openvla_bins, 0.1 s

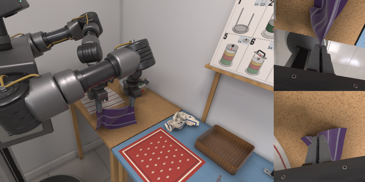R -29 78 951, -5 87 50, 62 42 -66, 3. L -187 92 812, -5 87 49, 62 41 -66, 3. Base. Camera 1418, 5 -87 -49

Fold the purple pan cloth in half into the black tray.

131 116 123 128 128 128 11 128 125 126 128 128 128 12 128 128 128
